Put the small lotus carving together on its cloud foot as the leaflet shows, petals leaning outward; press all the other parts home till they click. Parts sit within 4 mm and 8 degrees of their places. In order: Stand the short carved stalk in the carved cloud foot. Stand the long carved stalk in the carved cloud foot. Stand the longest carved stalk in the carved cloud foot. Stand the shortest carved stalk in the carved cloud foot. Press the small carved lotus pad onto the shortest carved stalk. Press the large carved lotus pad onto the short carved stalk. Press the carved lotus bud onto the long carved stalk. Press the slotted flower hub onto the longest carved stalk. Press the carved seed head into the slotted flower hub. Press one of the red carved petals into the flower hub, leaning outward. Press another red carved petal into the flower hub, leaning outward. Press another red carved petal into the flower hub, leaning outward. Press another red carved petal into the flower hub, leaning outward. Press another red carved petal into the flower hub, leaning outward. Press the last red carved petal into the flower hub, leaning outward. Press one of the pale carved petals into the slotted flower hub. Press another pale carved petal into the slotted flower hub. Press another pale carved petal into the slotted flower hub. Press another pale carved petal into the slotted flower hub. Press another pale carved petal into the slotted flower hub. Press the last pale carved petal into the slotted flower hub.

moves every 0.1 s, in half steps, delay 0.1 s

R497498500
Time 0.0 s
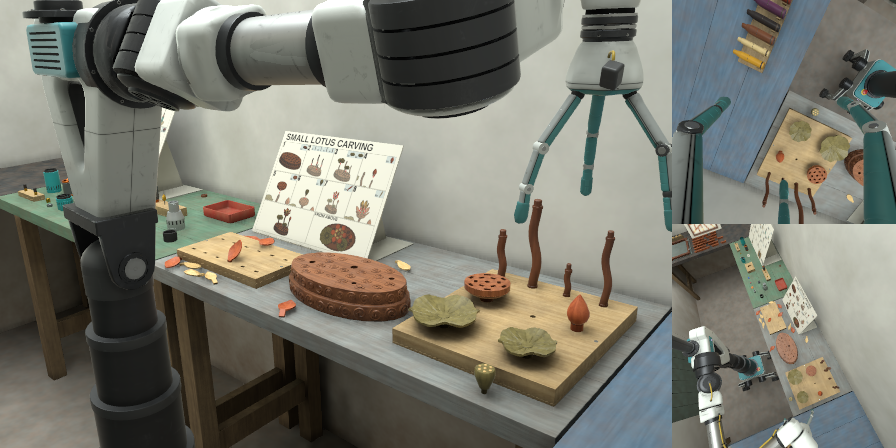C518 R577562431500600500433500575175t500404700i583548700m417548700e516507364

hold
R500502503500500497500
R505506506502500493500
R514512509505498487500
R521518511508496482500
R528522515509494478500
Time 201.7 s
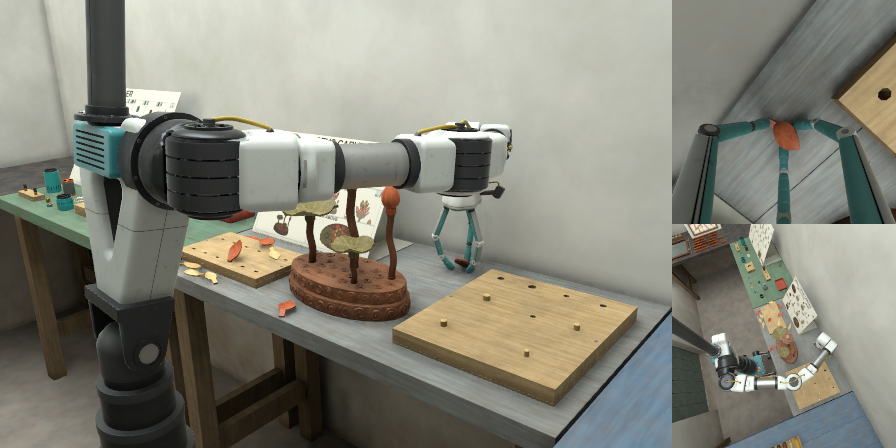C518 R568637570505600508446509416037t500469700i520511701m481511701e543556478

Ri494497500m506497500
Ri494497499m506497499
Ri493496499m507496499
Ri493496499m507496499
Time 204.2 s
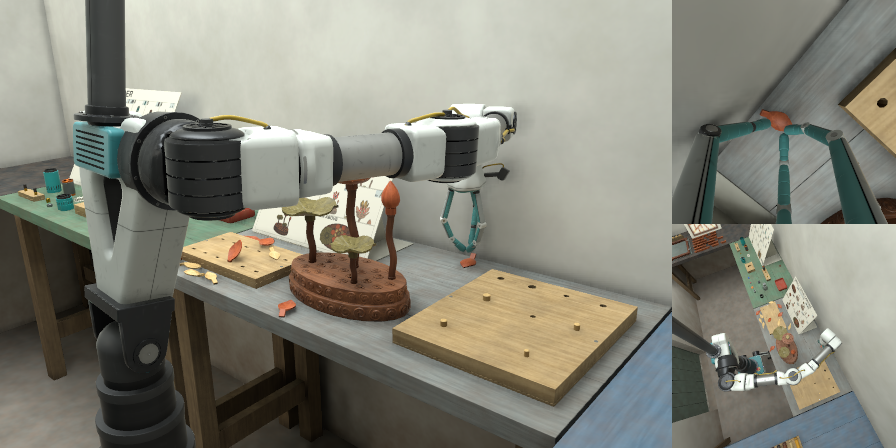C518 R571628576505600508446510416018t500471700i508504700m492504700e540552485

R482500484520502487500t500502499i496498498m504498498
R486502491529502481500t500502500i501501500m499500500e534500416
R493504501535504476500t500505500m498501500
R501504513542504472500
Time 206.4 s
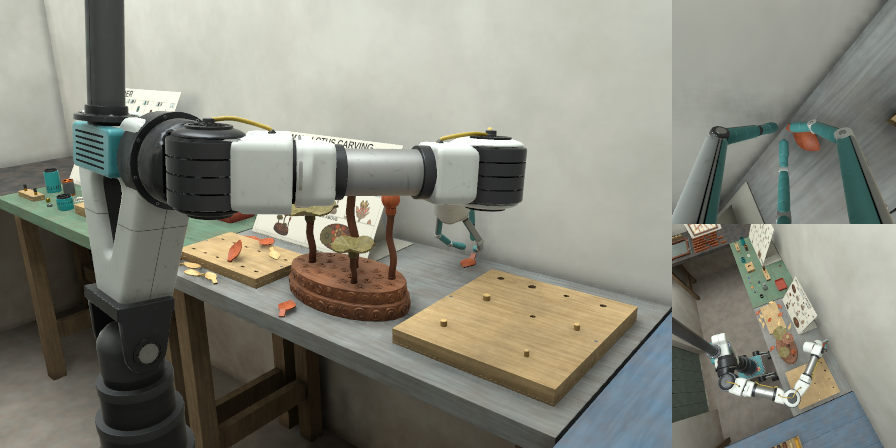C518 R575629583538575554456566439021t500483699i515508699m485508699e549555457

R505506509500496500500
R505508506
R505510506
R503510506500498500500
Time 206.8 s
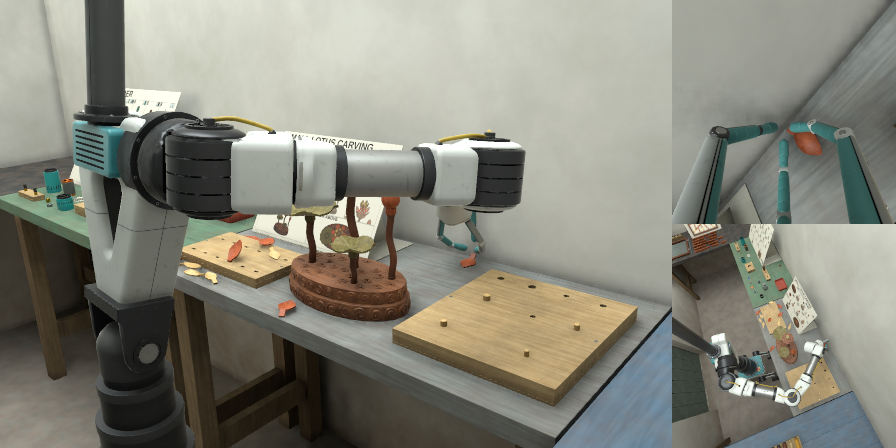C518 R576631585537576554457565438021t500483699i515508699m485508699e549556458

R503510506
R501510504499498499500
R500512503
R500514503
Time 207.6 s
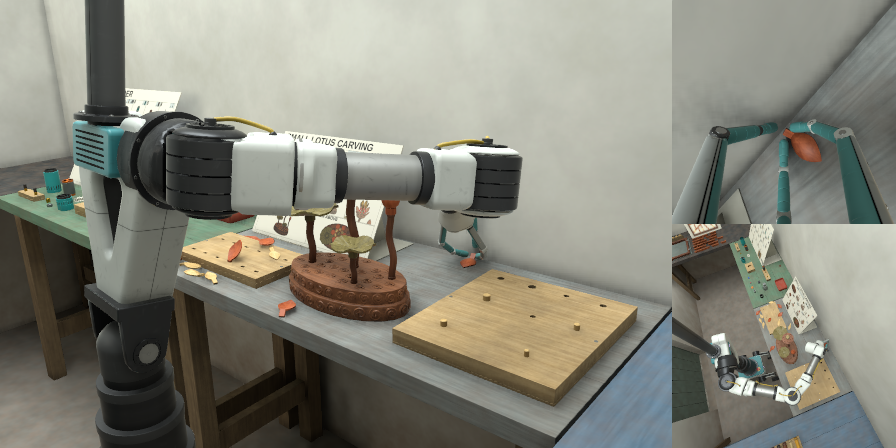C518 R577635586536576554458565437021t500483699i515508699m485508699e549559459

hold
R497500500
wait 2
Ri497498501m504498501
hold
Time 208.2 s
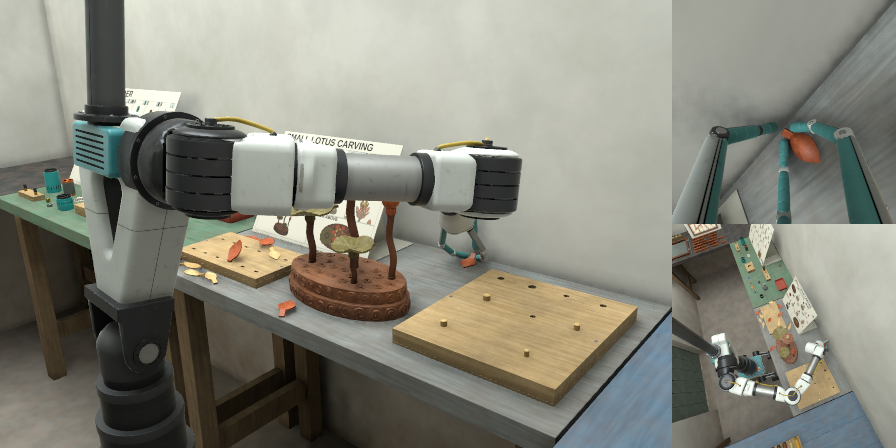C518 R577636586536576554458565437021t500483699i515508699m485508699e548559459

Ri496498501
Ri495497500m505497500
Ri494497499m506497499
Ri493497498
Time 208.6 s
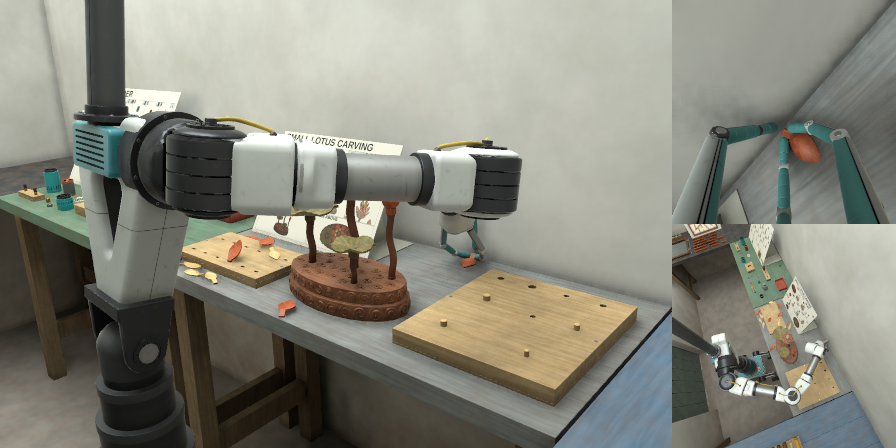C518 R577636586536576554458565437016t500483699i511506701m488506700e548559459

Ri491497497m508498498
Ri490498497m509499498
Ri489499497m510500498
Ri489500497m511500497
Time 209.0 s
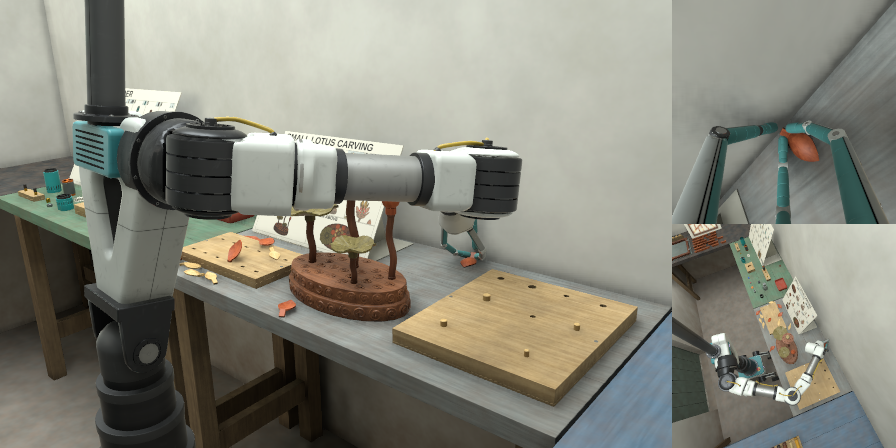C518 R577636586536576554458565437014t500483699i510504700m489505701e548559459

Ri488501497m512501497
hold
hold
R496492498
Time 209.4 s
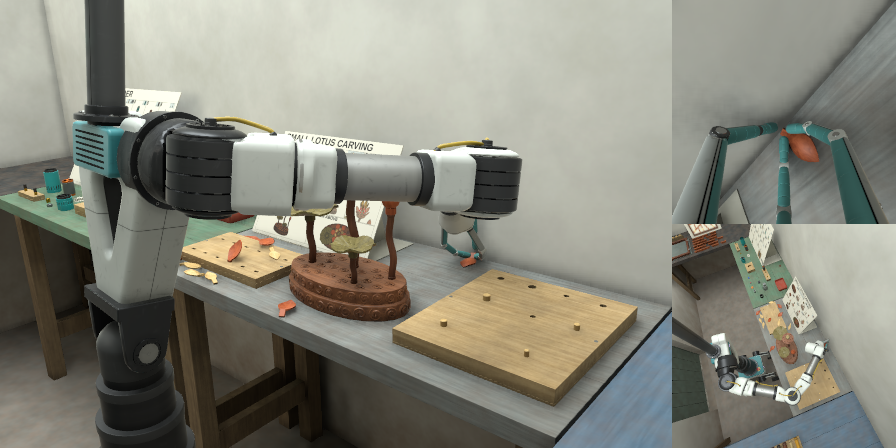C518 R577636586536576555458565437014t500483699i510505701m489506701e548559459

R494484497
R492472494
R489466491
R485462487
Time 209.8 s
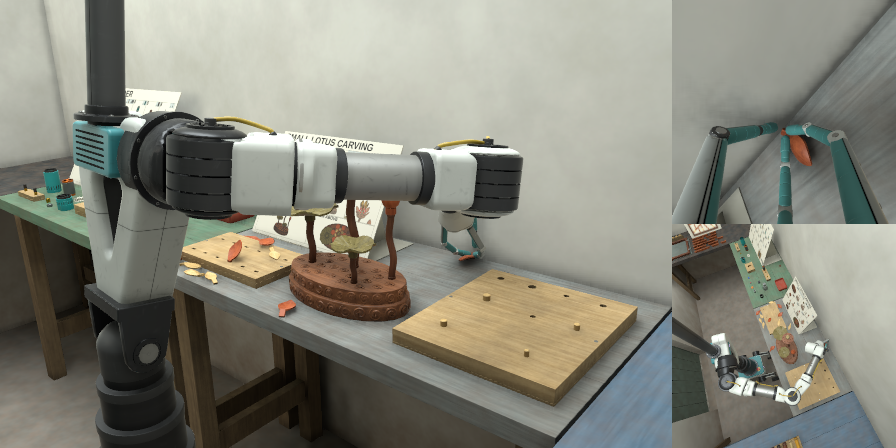C518 R577634585536576554458565437013t500483699i507505700m491508701e549558459

R482464484i492501498m510496497
R485472487i493502498m509495496
Ri494504499m508493496
Ri495504499m508492496
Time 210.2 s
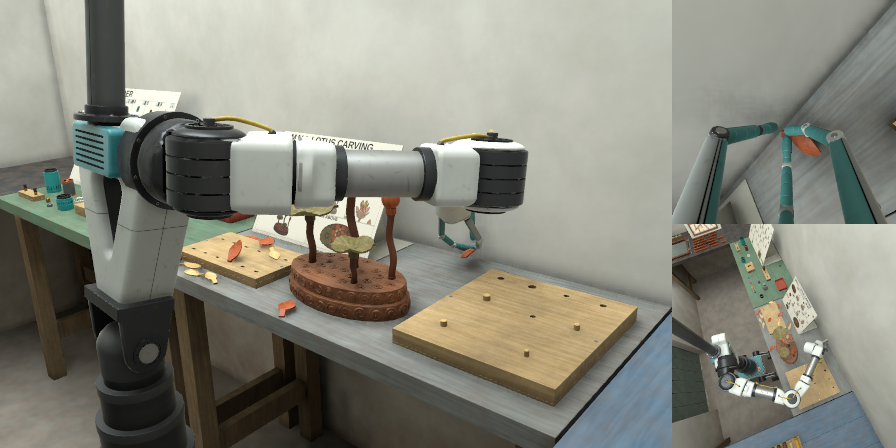C518 R575629583536576555458565437012t500483699i506504700m492510701e550556456

Ri495505499
hold
hold
R490500493500496500500m507500498
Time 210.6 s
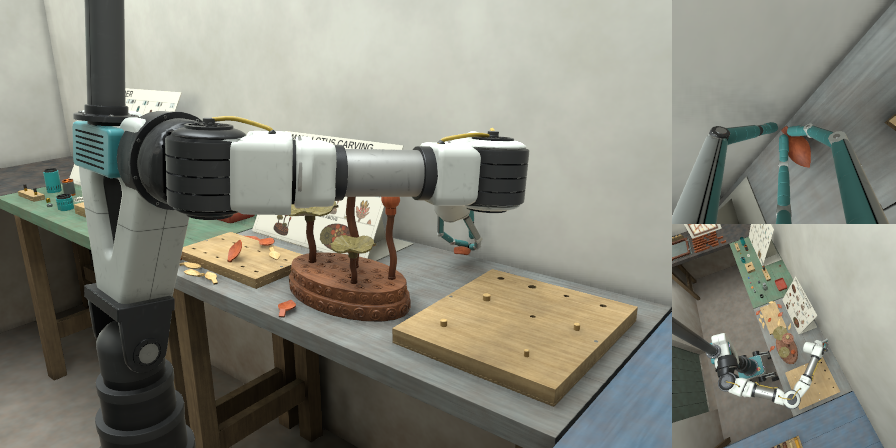C518 R574628583536576554458565437012t500483699i507510701m493503700e550555456

R479500484500492500500i493497498m506502499
R460504466499478501500i492497497e506498456
R443508450496462501500
R426514438497444503500
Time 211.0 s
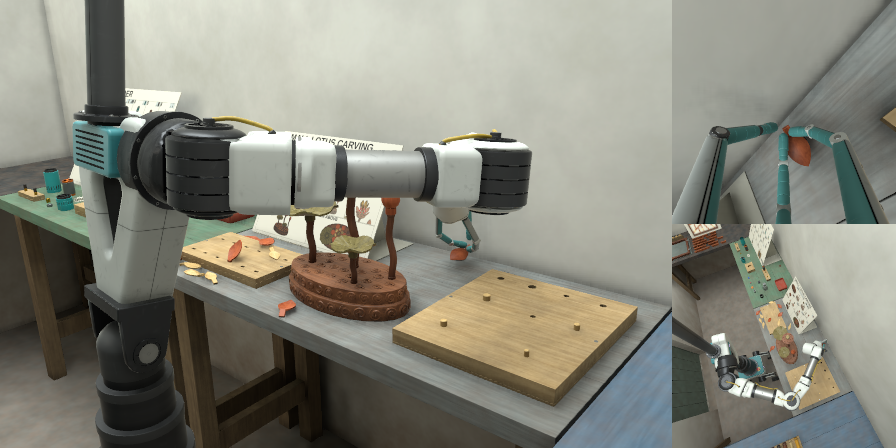C518 R572628581533576556461565435012t500483699i507511701m494503700e550555452

R418518432497434503500i492496497m506503498
R425526436501438501500
R437526449504448502500
R459526467504466502500
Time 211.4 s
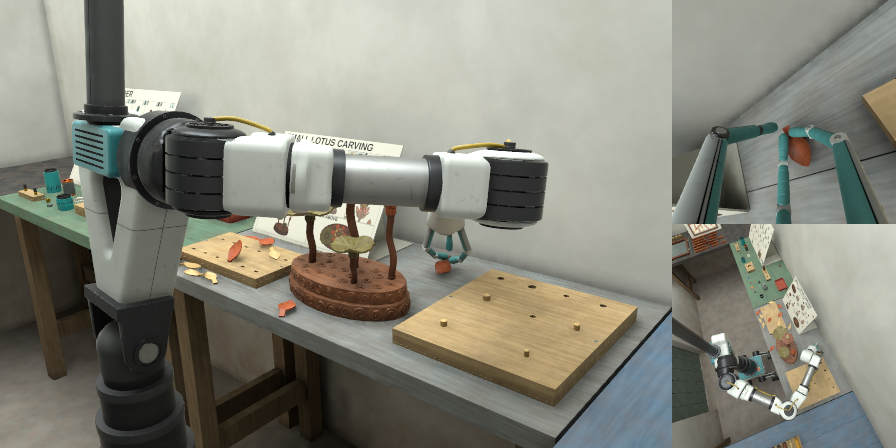C518 R559632571514577562483563425012t500483699i507511701m493503699e551557438

R477520484
R486512494501492501500
hold
Ri494498498
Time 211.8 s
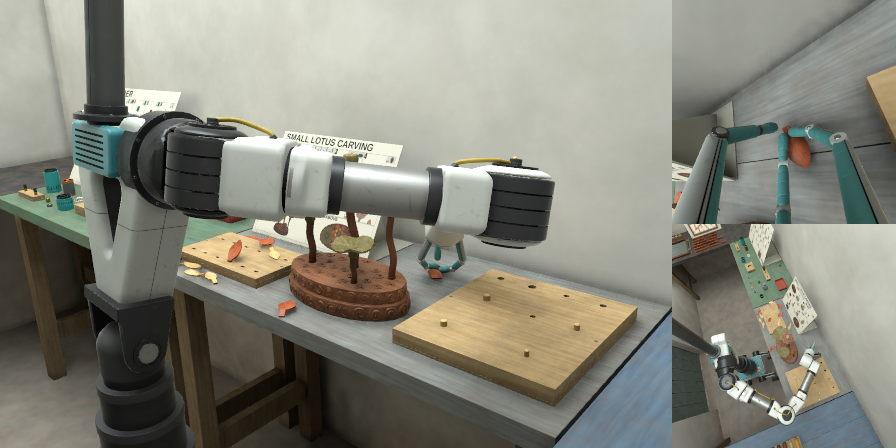C518 R553635567504576565494565424011t500483699i507510700m493502699e550560433

hold
R497504500
Ri493499498m506504499
Rm507503498
Ri496500499m503501499
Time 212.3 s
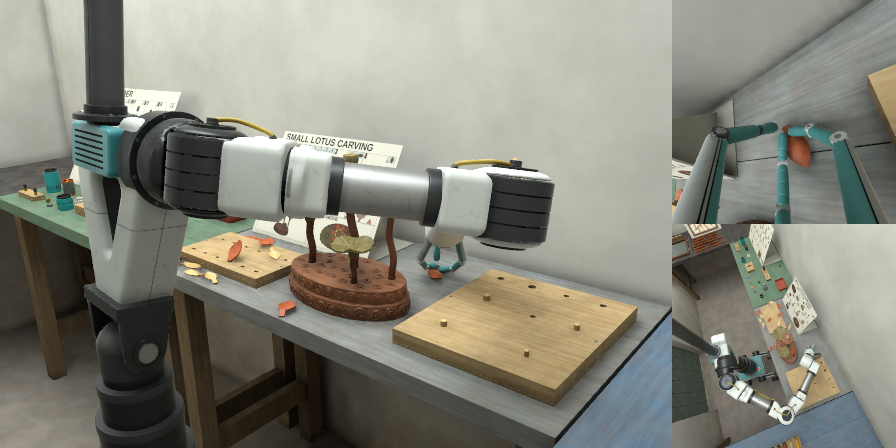C518 R553635567503576565495565424011t500483699i507510700m494501699e550561433

R497502500i500500501m500501500
Rt500499500i501501500m499501500
Rt500498500i502502500m498502500
Rt500497500i503502500m497502500
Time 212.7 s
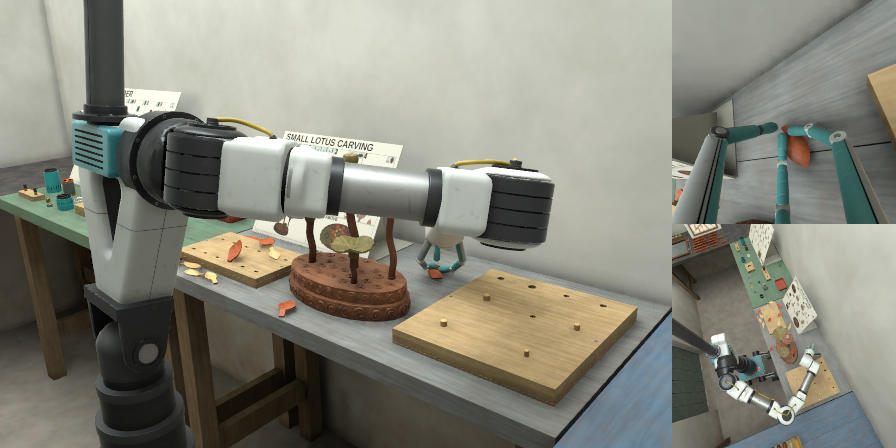C518 R553635567503576565495565424011t500482699i508509700m493501699e550561433

R497498500t500497500i504503500m497502500
R497496500t500492500i513506500m489508501
R497490500t500487500i515506500m484511501
R497484500t500489500i513504500m485510501
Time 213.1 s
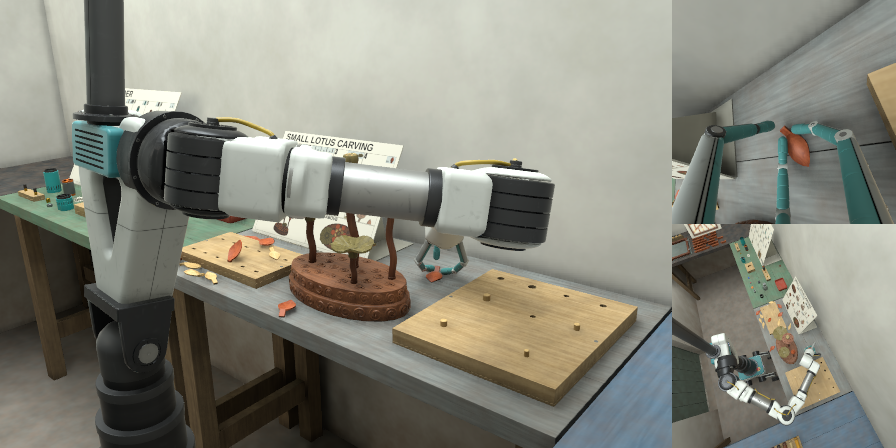C518 R553635567503576565494565424035t500472699i520515700m482509699e550561433

R497476500t500495500
R497472500t500501500i502500500m497503500
R497472500497500500500t500503500
R496474498489500500500i501499500
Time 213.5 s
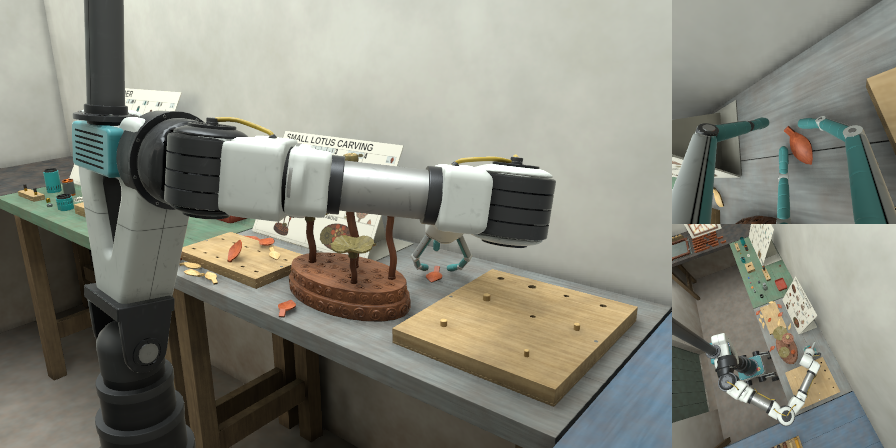C518 R553632567503576565494565424049t500468699i526516700m474515700e550560432

R496472496476500500500
R496474493457500501500e506450568
R496478490436500502500
R496484487426500503500
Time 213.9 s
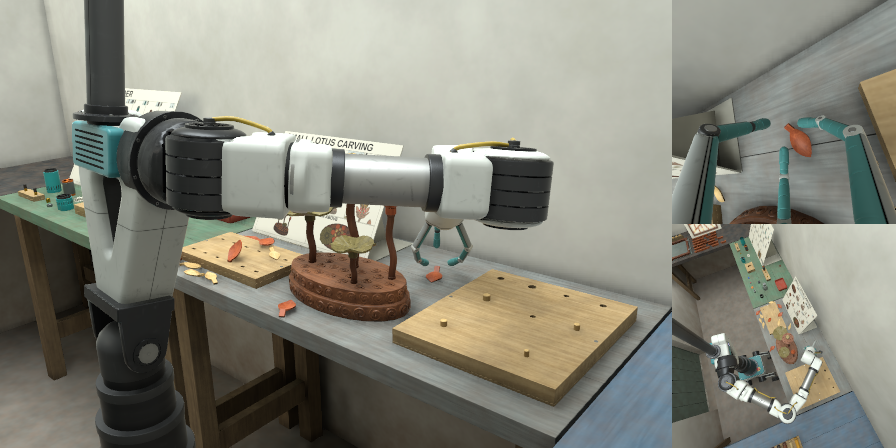C518 R553629565503585553494553415048t500470699i527515700m474515700e551555437

R496492487426500503500
R495498488438500503500
R495502491457500501500
R496504493473500500500
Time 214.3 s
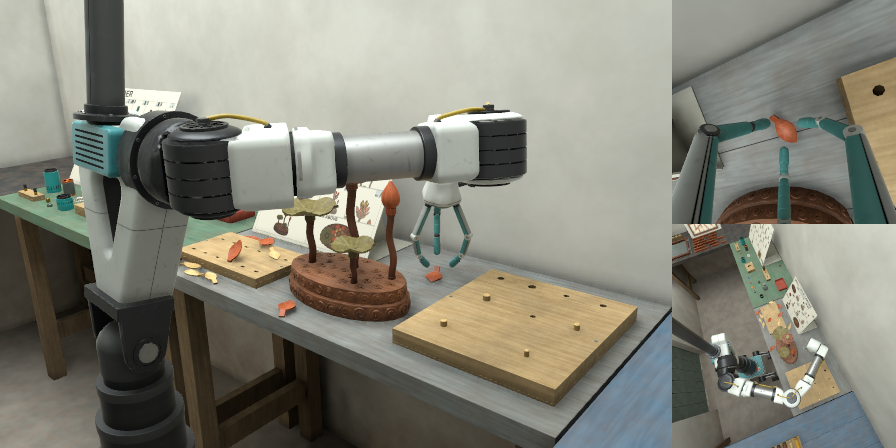C518 R552629561500599517493517402048t500470699i527515700m474515700e550547457

hold
hold
hold
hold
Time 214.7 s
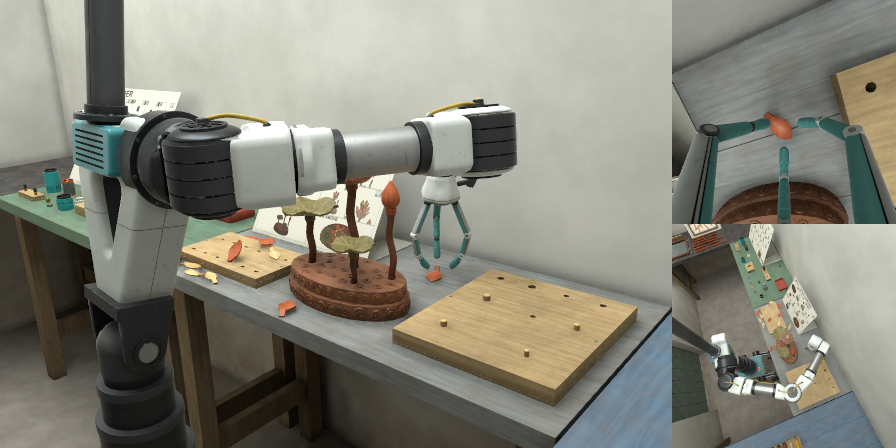C518 R552630559500600509493509401048t500470699i527515700m474515700e548545464

hold
R494500503500506500500
R494500505500512500500
R493500507500518500500
R493500507499522499500
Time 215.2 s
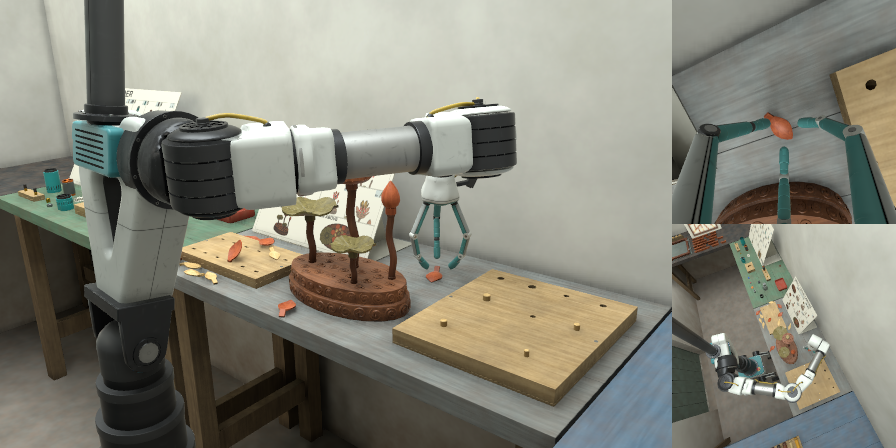C518 R552630560501600509490509401048t500470699i527515700m474515700e548545465

R490506507500528497500
R488514508501534499500
R488522508501532499500
R491526505500528500500
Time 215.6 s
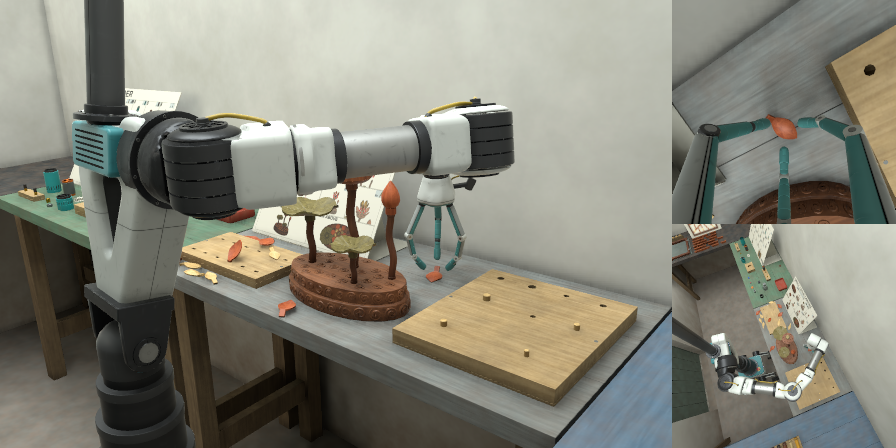C518 R551631561503600509474509404048t500470699i527515700m474515700e547545466

R494526505
R497522503
R496516501
R497512500
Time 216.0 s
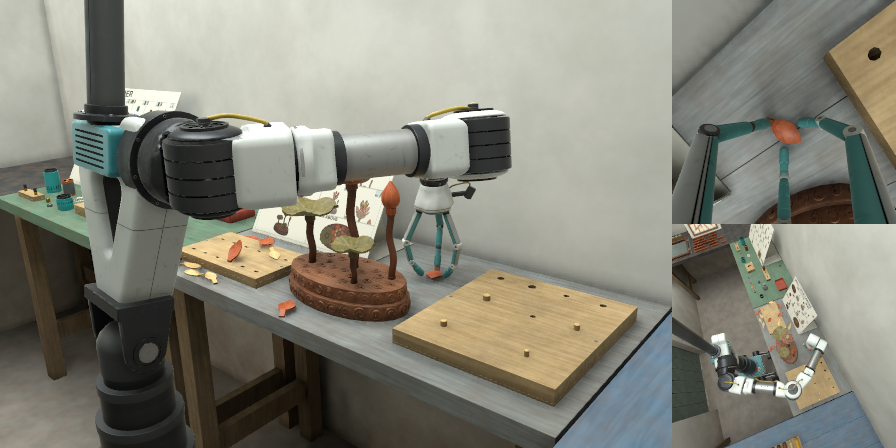C518 R551636562503600508465509407048t500470699i527515700m474515700e547547468

hold
hold
hold
hold
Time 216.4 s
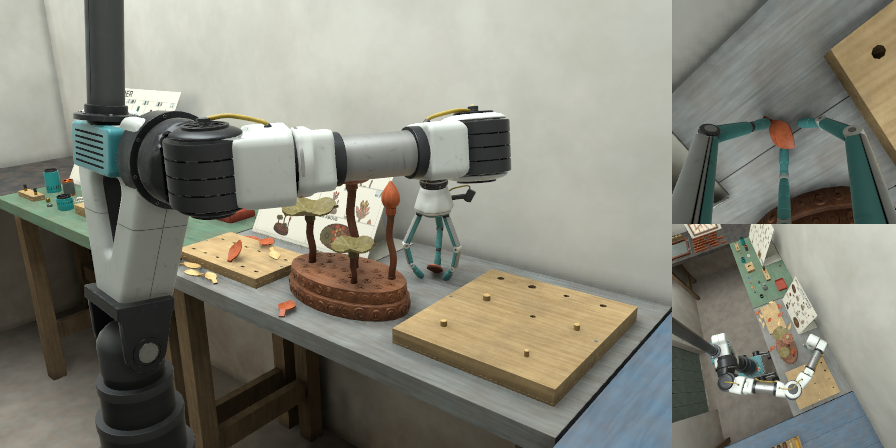C518 R550637562503600508465509407048t500470699i527515700m474515700e547548468

hold
Ri497498501m503498501
hold
Ri497498501m503498501
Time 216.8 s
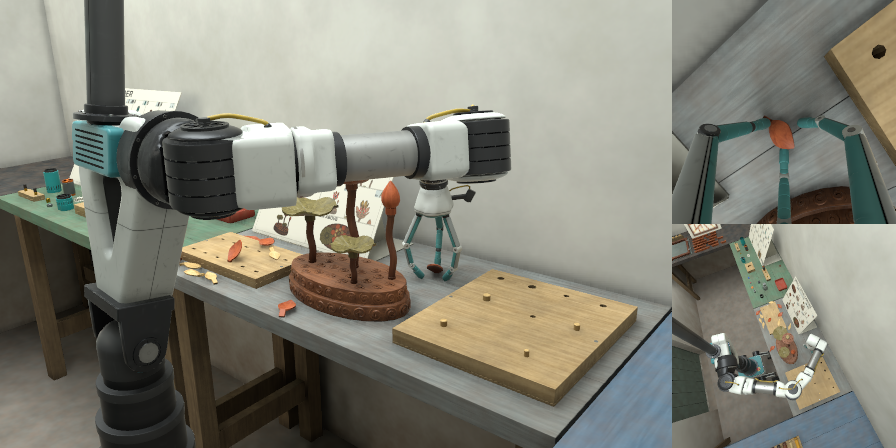C518 R550637562503600508465509407046t500470699i525514701m475515700e547548468

Ri495498501m504498501
Ri495498500m504497500
Ri495498500m505497500
Ri494497500m506497500
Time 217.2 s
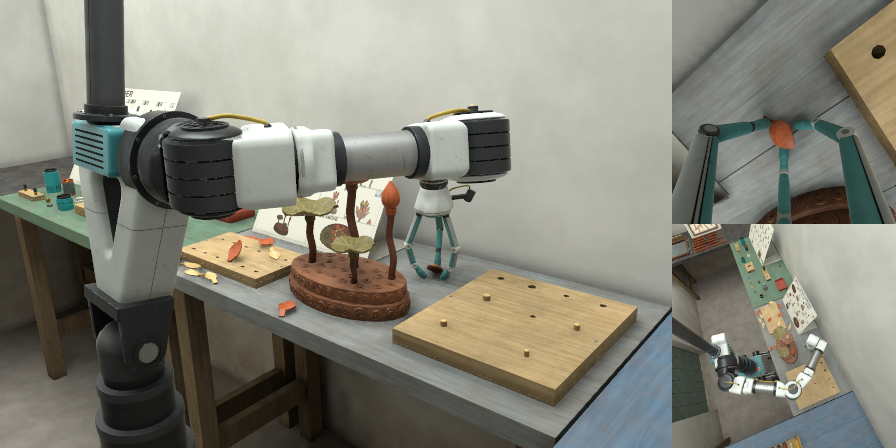C518 R550637562503600508465509407038t500470699i520512701m480512701e547548468

Ri494497500m505497500
Ri494496499m506497499
Ri494496499m506496499
Ri494496499m506496499
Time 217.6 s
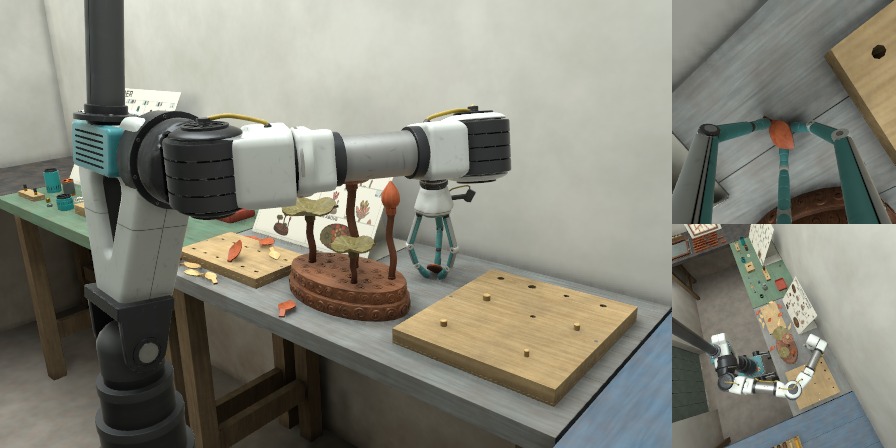C518 R550637562503600508465509407028t500470699i513508701m487508701e547548468

Ri494496499m506497499
Rm505497499
hold
R497496500
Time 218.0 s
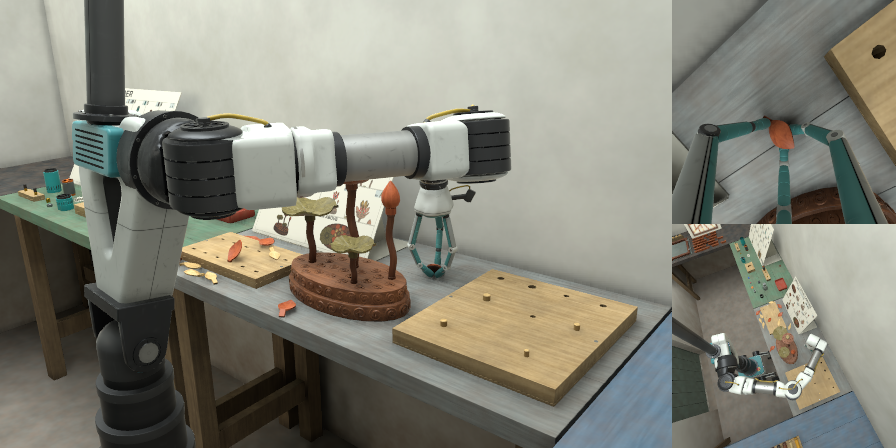C518 R550637562503600508465509407017t500470699i507504700m494504699e547548468

R497494500i499500500
R497488503
R498484504
R500480506
